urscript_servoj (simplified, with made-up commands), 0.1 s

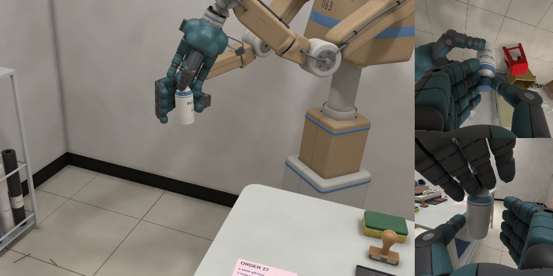R joints 35 2 45 102 -58 -14, 683 51 152, 42 91 0, 91 -42 -1, 77, tips 0 -53 181, 43 50 184, 14 50 184, -14 50 184, -43 50 184. L joints 50 0 80 12 -104 -100, 682 71 242, 34 -19 -92, 49 87 0, 20, tips 0 28 179, 43 -18 183, 14 -18 183, -14 -18 183, -43 -18 183. Torso joints 708. Camera 1120 1140 638, -39 -80 -45, -91 41 5
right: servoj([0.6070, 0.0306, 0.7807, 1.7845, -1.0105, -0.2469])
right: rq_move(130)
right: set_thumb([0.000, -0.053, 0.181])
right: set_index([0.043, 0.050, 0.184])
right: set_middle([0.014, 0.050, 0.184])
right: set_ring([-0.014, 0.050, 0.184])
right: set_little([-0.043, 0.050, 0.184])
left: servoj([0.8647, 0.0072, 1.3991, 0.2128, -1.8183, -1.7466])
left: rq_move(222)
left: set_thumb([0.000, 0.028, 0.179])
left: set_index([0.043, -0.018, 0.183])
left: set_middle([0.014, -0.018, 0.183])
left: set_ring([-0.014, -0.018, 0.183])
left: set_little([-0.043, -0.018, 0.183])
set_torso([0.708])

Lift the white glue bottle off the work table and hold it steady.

right: servoj([0.6062, 0.0303, 0.7822, 1.7836, -1.0102, -0.2459])
right: rq_move(129)
left: servoj([0.8643, 0.0093, 1.4008, 0.2162, -1.8195, -1.7452])
left: rq_move(246)
left: set_thumb([0.000, 0.004, 0.171])
left: set_index([0.043, -0.008, 0.180])
left: set_middle([0.014, -0.006, 0.178])
left: set_ring([-0.014, -0.006, 0.178])
left: set_little([-0.043, -0.008, 0.180])
